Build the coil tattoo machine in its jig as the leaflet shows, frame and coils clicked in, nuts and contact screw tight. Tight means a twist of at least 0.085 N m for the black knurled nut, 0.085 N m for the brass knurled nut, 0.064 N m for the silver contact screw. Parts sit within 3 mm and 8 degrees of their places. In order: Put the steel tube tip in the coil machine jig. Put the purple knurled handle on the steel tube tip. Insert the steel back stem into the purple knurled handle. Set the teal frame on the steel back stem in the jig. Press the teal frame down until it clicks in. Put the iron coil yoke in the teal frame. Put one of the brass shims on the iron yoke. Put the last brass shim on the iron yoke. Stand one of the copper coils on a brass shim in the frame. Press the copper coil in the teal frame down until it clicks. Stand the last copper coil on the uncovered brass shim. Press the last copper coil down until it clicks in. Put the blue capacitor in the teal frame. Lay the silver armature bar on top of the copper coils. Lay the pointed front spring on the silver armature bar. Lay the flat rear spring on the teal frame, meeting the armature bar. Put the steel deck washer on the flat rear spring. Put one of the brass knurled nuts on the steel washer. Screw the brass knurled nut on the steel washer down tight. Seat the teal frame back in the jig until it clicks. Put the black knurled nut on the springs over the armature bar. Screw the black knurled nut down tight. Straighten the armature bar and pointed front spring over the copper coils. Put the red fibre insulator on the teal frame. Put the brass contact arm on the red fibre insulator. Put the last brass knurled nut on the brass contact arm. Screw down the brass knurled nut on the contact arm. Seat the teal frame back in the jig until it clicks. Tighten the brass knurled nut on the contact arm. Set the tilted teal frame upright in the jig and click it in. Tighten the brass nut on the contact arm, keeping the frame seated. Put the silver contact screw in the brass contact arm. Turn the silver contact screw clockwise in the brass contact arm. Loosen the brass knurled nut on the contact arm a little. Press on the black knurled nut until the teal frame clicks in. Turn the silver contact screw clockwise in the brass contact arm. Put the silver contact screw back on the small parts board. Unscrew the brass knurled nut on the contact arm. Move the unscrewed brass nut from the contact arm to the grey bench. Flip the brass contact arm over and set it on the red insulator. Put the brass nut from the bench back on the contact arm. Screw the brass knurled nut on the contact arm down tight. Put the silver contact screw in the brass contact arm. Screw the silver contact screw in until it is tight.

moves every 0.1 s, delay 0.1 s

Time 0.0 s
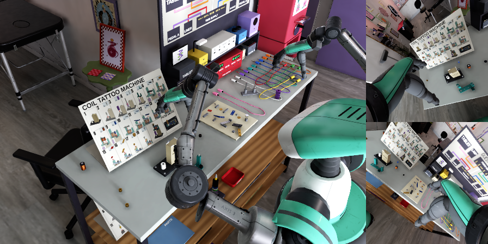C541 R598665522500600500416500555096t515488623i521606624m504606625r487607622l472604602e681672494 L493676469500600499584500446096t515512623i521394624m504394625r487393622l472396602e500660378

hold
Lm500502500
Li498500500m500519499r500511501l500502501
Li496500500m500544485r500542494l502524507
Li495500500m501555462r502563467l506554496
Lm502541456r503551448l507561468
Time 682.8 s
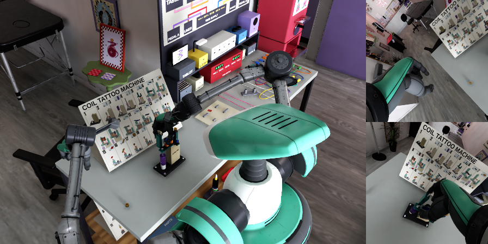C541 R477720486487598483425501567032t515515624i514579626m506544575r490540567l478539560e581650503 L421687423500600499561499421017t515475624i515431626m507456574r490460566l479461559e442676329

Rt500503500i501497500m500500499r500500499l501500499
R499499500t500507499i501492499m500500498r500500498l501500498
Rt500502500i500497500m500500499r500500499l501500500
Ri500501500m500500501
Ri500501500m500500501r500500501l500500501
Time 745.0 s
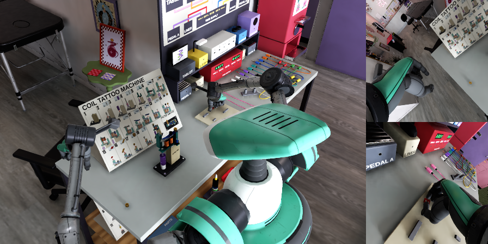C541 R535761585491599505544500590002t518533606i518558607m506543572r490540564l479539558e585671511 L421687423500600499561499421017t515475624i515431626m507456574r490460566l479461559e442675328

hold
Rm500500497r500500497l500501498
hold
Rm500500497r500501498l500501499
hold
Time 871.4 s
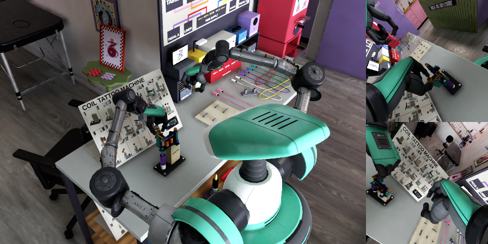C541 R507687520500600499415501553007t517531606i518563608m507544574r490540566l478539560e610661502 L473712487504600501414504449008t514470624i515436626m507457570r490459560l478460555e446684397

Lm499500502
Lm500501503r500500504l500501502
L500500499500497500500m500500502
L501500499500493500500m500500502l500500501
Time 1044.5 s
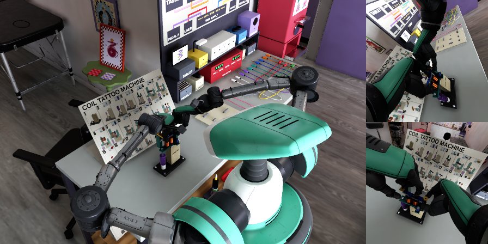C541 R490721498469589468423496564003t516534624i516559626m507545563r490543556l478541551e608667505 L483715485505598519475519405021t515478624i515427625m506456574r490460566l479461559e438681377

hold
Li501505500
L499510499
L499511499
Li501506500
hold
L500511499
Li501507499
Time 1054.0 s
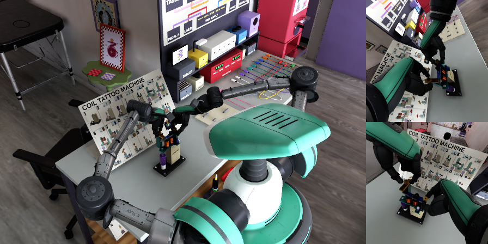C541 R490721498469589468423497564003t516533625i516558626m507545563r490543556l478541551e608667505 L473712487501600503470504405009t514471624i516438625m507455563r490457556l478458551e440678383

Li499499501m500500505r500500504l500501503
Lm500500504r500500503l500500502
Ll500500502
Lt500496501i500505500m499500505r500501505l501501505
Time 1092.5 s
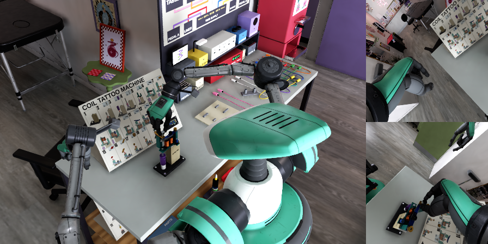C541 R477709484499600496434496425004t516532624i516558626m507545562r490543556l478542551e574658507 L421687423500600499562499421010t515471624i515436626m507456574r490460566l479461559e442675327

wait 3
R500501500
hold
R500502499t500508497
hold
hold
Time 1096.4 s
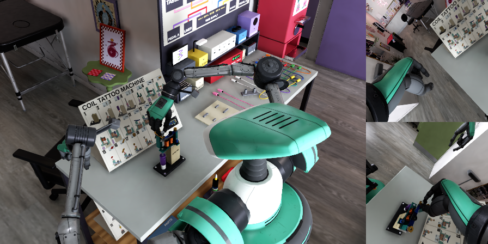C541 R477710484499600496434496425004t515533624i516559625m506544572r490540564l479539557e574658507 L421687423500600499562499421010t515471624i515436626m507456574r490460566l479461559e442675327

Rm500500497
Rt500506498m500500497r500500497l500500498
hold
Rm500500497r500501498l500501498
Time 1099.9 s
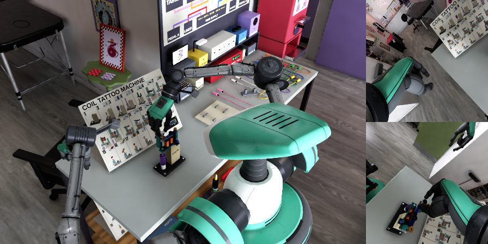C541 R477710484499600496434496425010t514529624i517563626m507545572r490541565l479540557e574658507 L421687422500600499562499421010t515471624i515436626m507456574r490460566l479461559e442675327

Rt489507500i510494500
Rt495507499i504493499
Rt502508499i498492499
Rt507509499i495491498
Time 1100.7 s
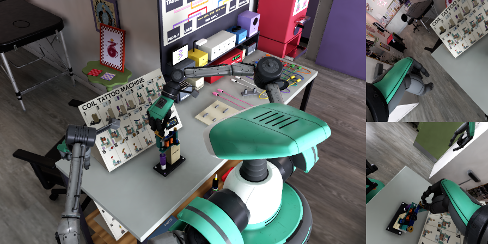C541 R477709484499600496434496425000t506538624i525555626m507545572r490541565l479540557e574658507 L421687422500600499562499421010t515471624i515436626m507456574r490460566l479461559e442675327

Rt508504498i496495497
Rt508505497i495495497
Rt508506497
Rt507507498i496494498
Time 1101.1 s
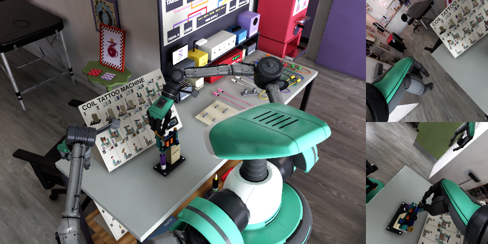C541 R477710484499600496434496425001t511535624i520557625m507545572r490541565l479540557e574658507 L421687423500600499562499421010t515471624i515436626m507456574r490460566l479461559e442675327

Rt507508498
Rt503499500i498502500
Rt502496500i499504500
Rt501495500i499506500
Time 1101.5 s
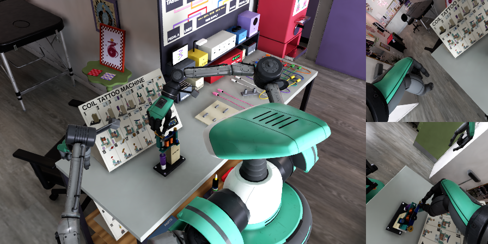C541 R477710484499600496434496425004t514533624i516559625m507545572r490541565l479540557e574658507 L421687423500600499562499421010t515471624i515436626m507456574r490460566l479461559e442675327

Rt499496500i501504500
Rt493499500i506502500
Rt489503500i511497500
Rt488506500i512494500
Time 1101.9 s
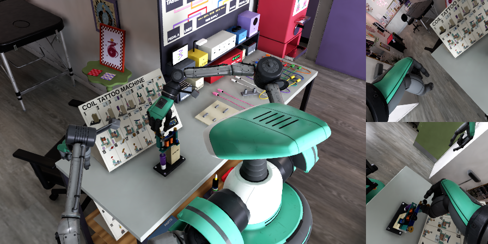C541 R477710484499600496434496425010t511529624i519564625m507545572r490541565l479540557e574658507 L421687422500600499562499421010t515471624i515436626m507456574r490460566l479461559e442675327

Rt493507500i507493500
Rt500508499i500493499
Rt506509499i496492498
Rt508508499i495491498
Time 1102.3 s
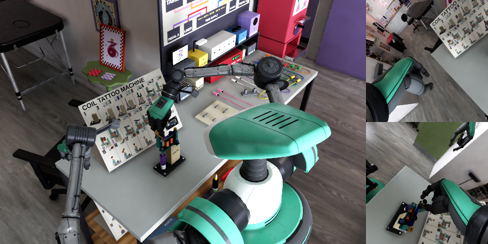C541 R477710484499600496434496425000t503538624i527555625m507545572r490541565l479540557e574658507 L421687422500600499562499421010t515471624i515436626m507456574r490460566l479461559e442675327

Rt507504500i496495499
hold
Rt507504499i496496498
Rt508504498i496496497
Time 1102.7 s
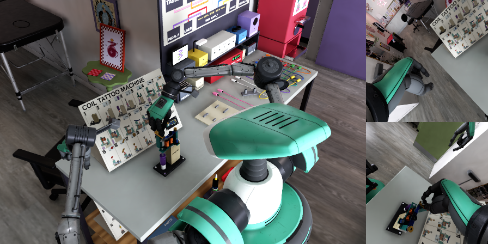C541 R477709484499600496434496425000t506537624i524556626m507545572r490541565l479540557e574658507 L421687422500600499562499421010t515471624i515436626m507456574r490460566l479461559e442675327

Rt509505498i496495497
Ri496494498
Rt507506498i496494498
Rt507507498
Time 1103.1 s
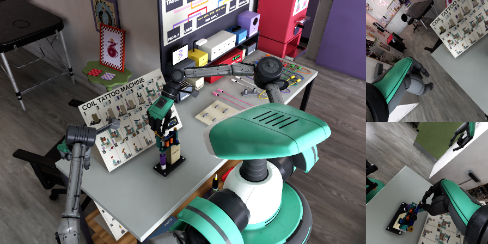C541 R477710484499600496434496425001t511535624i519558626m507545572r490541565l479540557e574658507 L421687423500600499562499421010t515471624i515436626m507456574r490460566l479461559e442675327

Rt506507497
Rt502498500i498503500
Rt502495500i499506500
Rt501495500
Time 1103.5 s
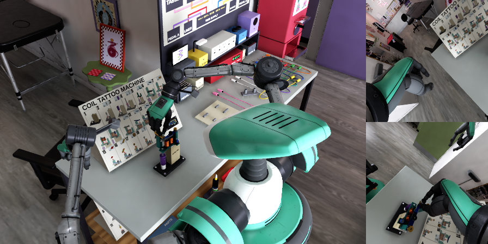C541 R477710484499600496434496425006t515532624i516561626m507545572r490541565l479540557e574658507 L421687423500600499562499421010t515471624i515436626m507456574r490460566l479461559e442675327

Rt496497500i504503500
Rt490501500i509499500
Rt487505500i512495500
Rt490507500i509493500
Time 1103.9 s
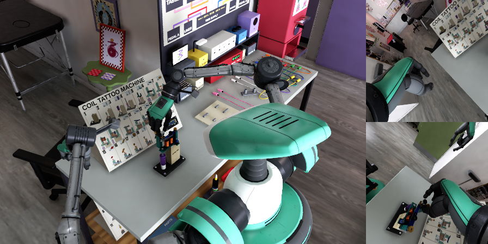C541 R477710484499600496434496425009t509530624i522563626m507545572r490541565l479540557e574658507 L421687422500600499562499421010t515471624i515436626m507456574r490460566l479461559e442675327

Rt497508499i503493499
Rt504508499i497492498
Rt508509499i495491498
Rt508505500i496494499
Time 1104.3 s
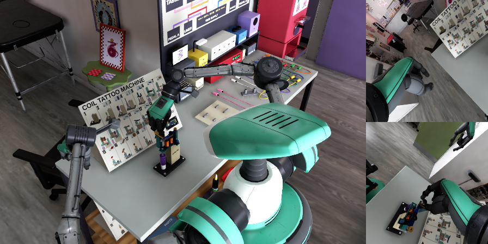C541 R477710484499600496434496425000t505539624i526554625m507545572r490541565l479540557e574658507 L421687422500600499562499421010t515471624i515436626m507456574r490460566l479461559e442675327

Ri497495499
Rt507503499i496495498
Rt507504498
Rt508504498i495495497
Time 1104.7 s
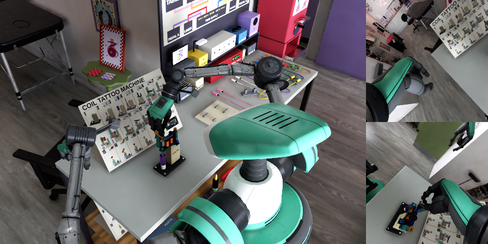C541 R477709484499600496434496425000t507537624i524556626m507545572r490541565l479540557e574658507 L421687422500600499562499421010t515471624i515436626m507456574r490460566l479461559e442675327

Rt508505498i495495497
Rt508506498i495494497
Rt508507498
Ri498493498
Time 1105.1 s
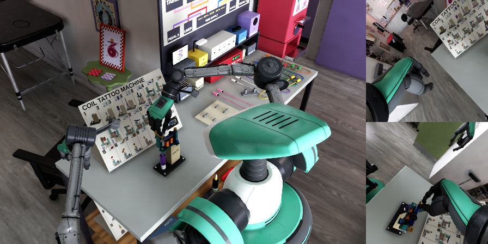C541 R477710484499600496434496425003t513534624i517558625m507545572r490541565l479540557e574658507 L421687423500600499562499421010t515471624i515436626m507456574r490460566l479461559e442675327

Rt502499499i498502500
Rt502496499i499505500
Rt501495500i500506500
Rt497497500i502504500
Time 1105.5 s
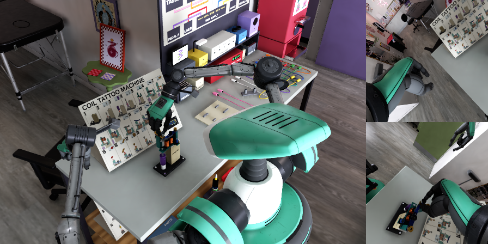C541 R477710484499600496434496425008t516530624i516562625m507545572r490541565l479540557e574658507 L421687422500600499562499421010t515471624i515436626m507456574r490460566l479461559e442675327

Rt491500500i507501500
Rt488504500i511496500
Rt489506500i511494500
Rt495507500i506493500
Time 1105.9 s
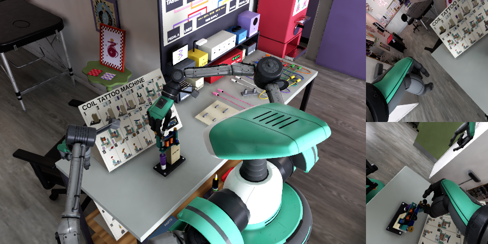C541 R477710484499600496434496425007t506531624i525562626m507545572r490541565l479540557e574658507 L421687423500600499562499421010t515471624i515436626m507456574r490460566l479461559e442675327

Rt501508500i499493499
Rt506509499i495491498
Rt507508499i495492498
Rt507504500i496495499
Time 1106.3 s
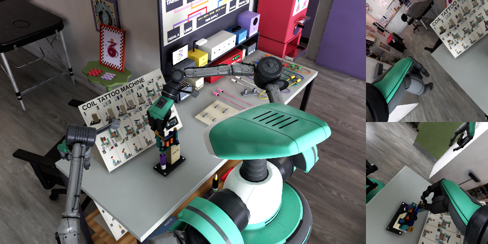C541 R477710484499600496434496425000t504539624i526554625m507545572r490541565l479540557e574658507 L421687422500600499562499421010t515471624i515436626m507456574r490460566l479461559e442675327

Rt507503499
Rt508503499i497496498
Rt508504498i496495497
Rt508505498i495495497
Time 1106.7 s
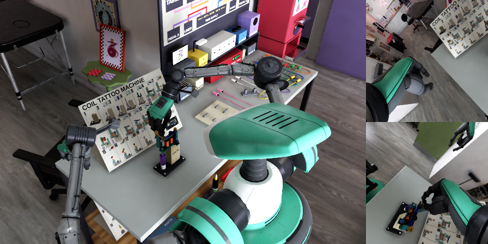C541 R477709484499600496434496425000t508537624i524556626m507545572r490541565l479540557e574658507 L421687422500600499562499421010t515471624i515436626m507456574r490460566l479461559e442675327

Rt508506498i495494497
Rt507506498i496494498
Rt507507498
hold
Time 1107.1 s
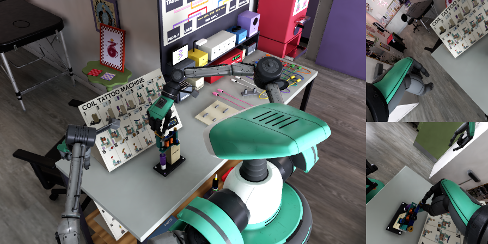C541 R477710484499600496434496425002t513534624i517558626m507545572r490541565l479540557e574658507 L421687423500600499562499421010t515471624i515436626m507456574r490460566l479461559e442675327

Rt502497500i499503500
Rt502494500i499506500
Rt500495500i501506500
Rt494498500i505503500
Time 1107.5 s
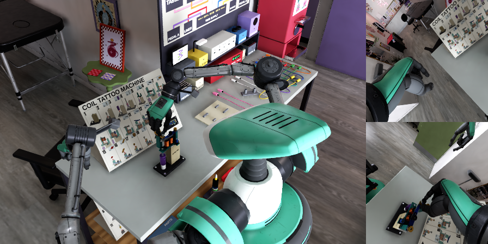C541 R477710484499600496434496425008t516530624i515562626m507545572r490541565l479540557e574658507 L421687423500600499562499421010t515471624i515436626m507456574r490460566l479461559e442675327

Rt489502500i510498500
Rt487506500i511494500
Rt492507500i508493500
Rt499508499i502493499
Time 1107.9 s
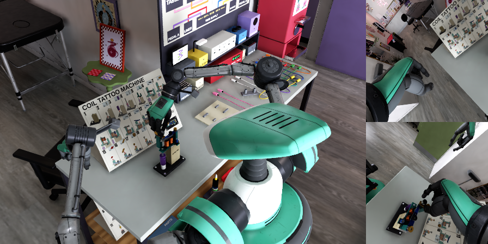C541 R477710484499600496434496425005t503532624i527560626m507545572r490541565l479540557e574658507 L421687423500600499562499421010t515471624i515436626m507456574r490460566l479461559e442675327

Rt505509499i496492498
Rt508509499i495491498
Rt507504500i496495499
Rt507503499
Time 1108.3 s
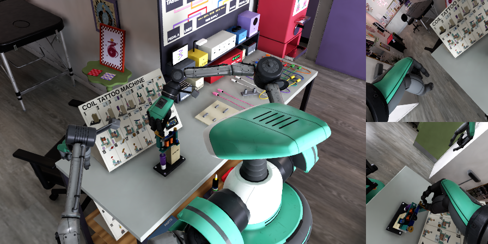C541 R477710484499600496434496425000t505539624i526555626m507545572r490541565l479540557e574658507 L421687422500600499562499421010t515471624i515436626m507456574r490460566l479461559e442675327

Rt507503499i496495498
Rt508504498i496495497
Rt508505498i496495497
Rt508506498i495495497
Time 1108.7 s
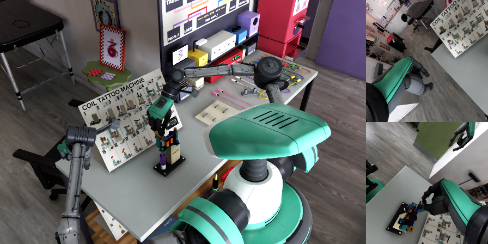C541 R477709484499600496434496425000t508536624i522556626m507545572r490541565l479540557e574658507 L421687422500600499562499421010t515471624i515436626m507456574r490460566l479461559e442675327

Rt508507498
Ri497494498
Rt506508497
Rt502498499i498502500
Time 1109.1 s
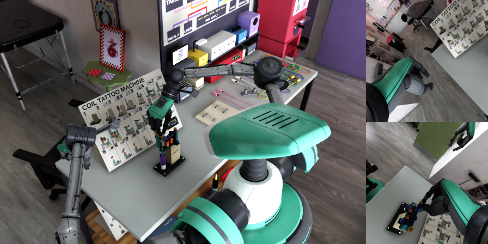C541 R477710484499600496434496425002t514534624i517558625m507545572r490541565l479540557e574658507 L421687423500600499562499421010t515471624i515436626m507456574r490460566l479461559e442675327

Rt502495500i499505500
Rt501495500i499505500
Rt497497500i503504500
R500500500t491500500i508500500
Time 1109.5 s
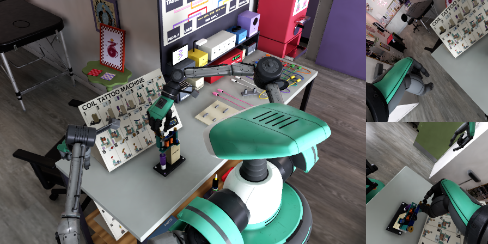C541 R477710484499600496434496425009t516530624i516563625m507545572r490541565l479540557e574658507 L421687422500600499562499421010t515471624i515436626m507456574r490460566l479461559e442675327

Rt488504500i512496500
Rt489507500i510494500
Rt495508500i504493500
Rt502508500i498492499
